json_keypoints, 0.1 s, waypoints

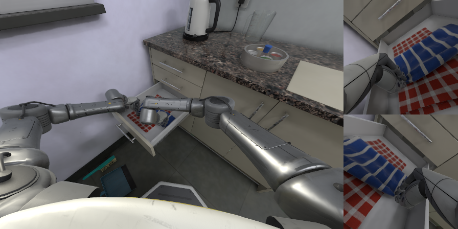R 577 146 501, 0 0 -100, 89 -45 0, 0, tips 17 41 133, 25 55 136, 7 55 135, -12 57 132. L 681 356 500, 0 0 -100, -90 44 0, 0, tips 17 -42 133, 25 -55 136, 7 -55 135, -11 -57 132. Base. Camera 131 13 1163, 63 8 -77, 13 -99 0
{"right": {"points": [576.2, 146.2, 620.6, 567.6, 150.4, 500.6, 585.5, 141.4, 500.7], "thumb": [17.0, 40.7, 133.1], "index": [24.7, 54.9, 135.6], "middle": [6.7, 54.7, 135.3], "ring": [-11.5, 57.5, 132.5]}, "left": {"points": [680.6, 356.8, 619.8, 671.6, 360.7, 499.7, 689.6, 351.9, 499.8], "thumb": [17.2, -41.7, 133.1], "index": [24.8, -54.6, 135.6], "middle": [6.6, -55.1, 135.2], "ring": [-11.3, -57.4, 132.4]}, "base": [0.0, 0.0, 0.000]}

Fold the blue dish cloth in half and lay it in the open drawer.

{"right": {"points": [575.6, 147.0, 621.0, 556.7, 156.3, 501.0, 595.1, 137.2, 501.1], "thumb": [14.4, 27.2, 134.1], "index": [25.9, 73.3, 135.9], "middle": [6.7, 71.4, 135.0], "ring": [-11.6, 75.9, 132.9]}, "left": {"points": [680.4, 356.8, 618.9, 660.8, 365.6, 498.9, 699.3, 347.5, 498.9], "thumb": [14.5, -27.1, 134.1], "index": [25.6, -72.3, 136.8], "middle": [6.6, -71.3, 135.3], "ring": [-11.2, -75.9, 132.9]}, "base": [-0.7, 0.3, 0.001]}
